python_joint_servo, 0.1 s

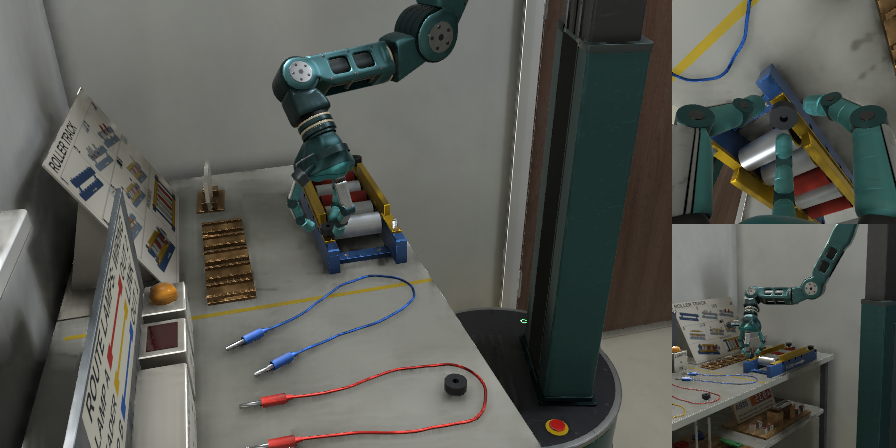R joints -33 20 68 40 -94 82, 384 278 84, 1 1 -100, 66 -75 0, 43, tips 0 -30 152, 26 15 152, -26 15 152. Torso joints 749. Base. Camera 277 1278 603, 8 -88 -46, -100 -7 -5
arm.servo_j([-0.570, 0.357, 1.190, 0.692, -1.639, 1.434])
arm.gripper.move(0.043)
arm.move_thumb(0.000, -0.030, 0.152)
arm.move_index(0.026, 0.015, 0.152)
arm.move_middle(-0.026, 0.015, 0.152)
torso.move(0.749)
base.move(0.000, 0.000, 0.000)

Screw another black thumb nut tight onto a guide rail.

arm.servo_j([-0.599, 0.488, 0.972, 0.583, -1.853, 1.013])
arm.move_thumb(0.000, -0.029, 0.152)
arm.move_middle(-0.025, 0.015, 0.152)
